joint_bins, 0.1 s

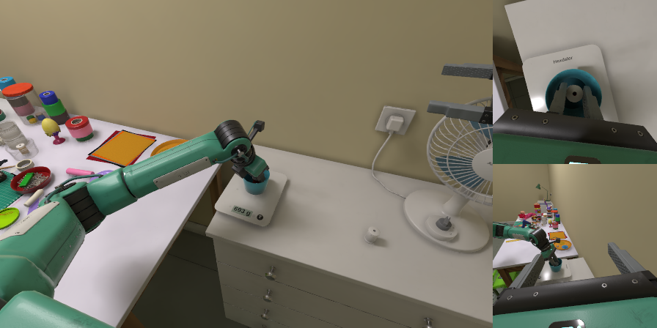R joints 52 32 -17 94 102 -69 132, 674 -166 407, 29 94 -15, 94 -26 22, 110. L joints 50 38 -54 99 -129 78 21, 670 181 66, 40 -20 -90, -45 -89 0, 27. Torso joints 627. Camera 134 27 624, 70 25 -68, 33 -94 0

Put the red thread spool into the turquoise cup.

128 128 128 128 128 128 128 255 128 128 128 128 129 128 126 97 128
